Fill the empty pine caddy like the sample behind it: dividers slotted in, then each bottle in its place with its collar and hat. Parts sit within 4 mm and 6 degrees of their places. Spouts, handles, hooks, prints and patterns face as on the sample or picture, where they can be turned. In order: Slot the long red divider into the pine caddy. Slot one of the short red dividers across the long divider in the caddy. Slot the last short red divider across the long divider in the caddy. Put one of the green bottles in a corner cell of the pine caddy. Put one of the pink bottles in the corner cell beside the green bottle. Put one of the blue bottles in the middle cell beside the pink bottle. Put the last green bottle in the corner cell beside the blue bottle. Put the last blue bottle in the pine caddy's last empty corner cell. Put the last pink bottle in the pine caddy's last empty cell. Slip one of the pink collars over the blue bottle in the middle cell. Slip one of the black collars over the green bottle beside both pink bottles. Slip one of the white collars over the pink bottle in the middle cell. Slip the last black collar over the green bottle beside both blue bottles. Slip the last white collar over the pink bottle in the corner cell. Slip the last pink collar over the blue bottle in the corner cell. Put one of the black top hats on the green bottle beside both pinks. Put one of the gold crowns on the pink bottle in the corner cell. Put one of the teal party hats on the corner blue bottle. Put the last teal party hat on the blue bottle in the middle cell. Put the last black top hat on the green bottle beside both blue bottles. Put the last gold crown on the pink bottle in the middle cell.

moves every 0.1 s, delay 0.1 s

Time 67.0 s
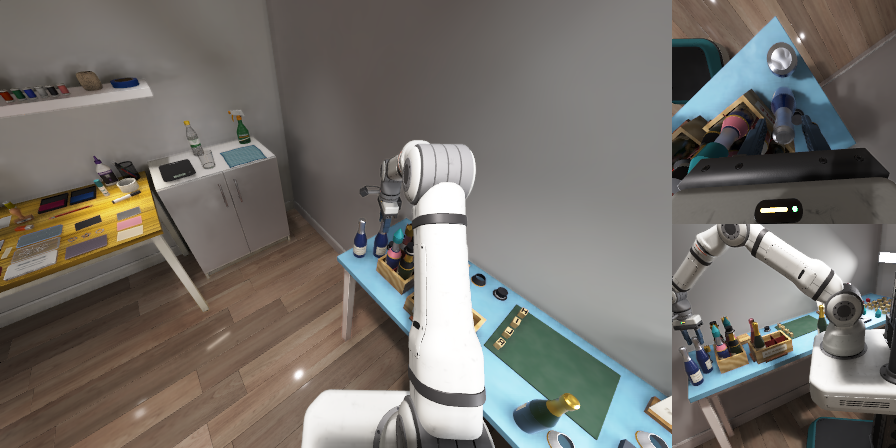C541 R547657416500600499486500599050e543554334 E501542

R500500500500481500500
R500500500500488500500
hold
hold
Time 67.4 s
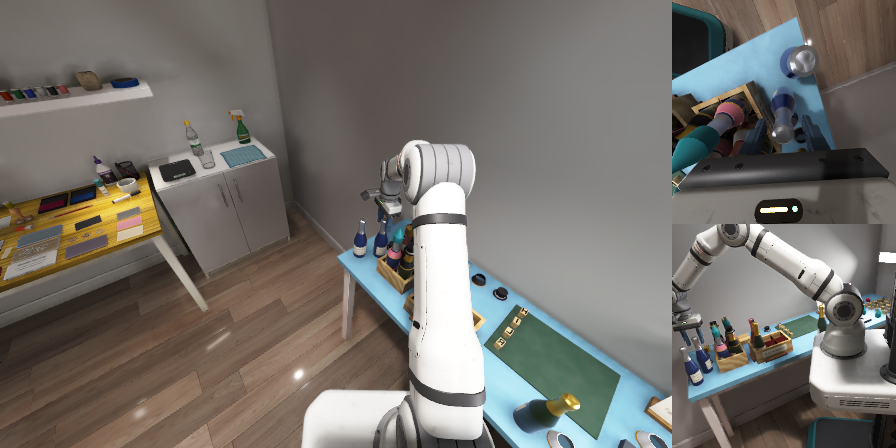C541 R547657416500600499468500595050e543554334 E501542

hold
R500500499500500500460
R500500499500500500460
R500500500500500500460
R500499500500500500462
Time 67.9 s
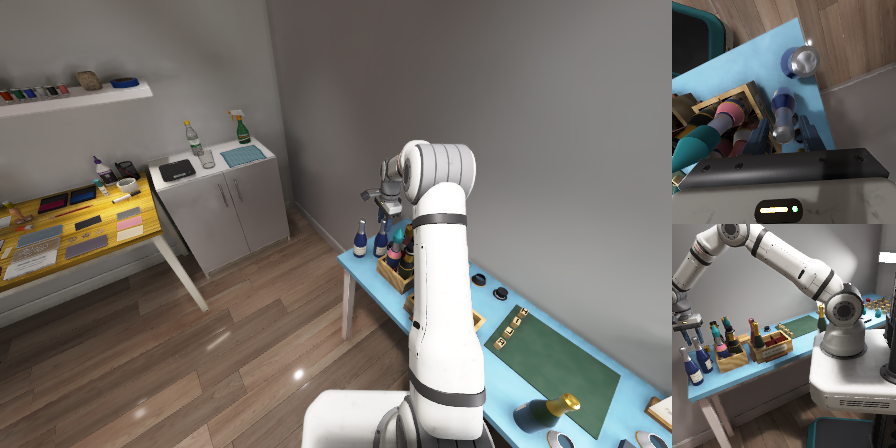C541 R547657416500600499468500595034e543554334 E501542

hold
hold
hold
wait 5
R500490499
